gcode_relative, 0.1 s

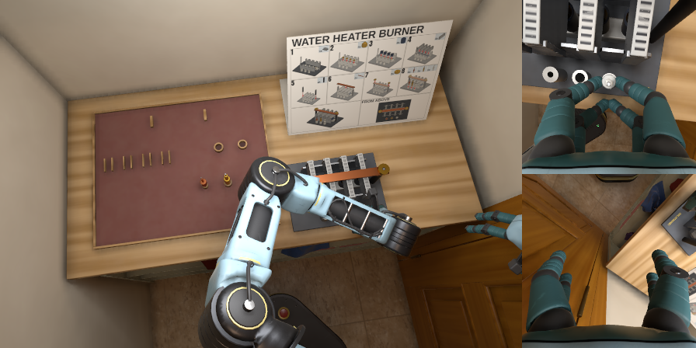R 547 -78 241, 0 0 -100, 0 100 0, 112, tips 19 -66 131, 19 66 131, -19 66 131, -19 -66 131. L 453 169 57, 21 33 -92, 83 -55 -1, 12, tips 19 14 130, 19 -15 131, -19 -6 130, -19 6 130. Base. Camera 121 231 1077, 22 20 -95, 67 -74 0

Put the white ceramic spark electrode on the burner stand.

T2 G91 G1 X0.0 Y0.0 Z0.0 A0.0 B0.0 C0.0 S0.0
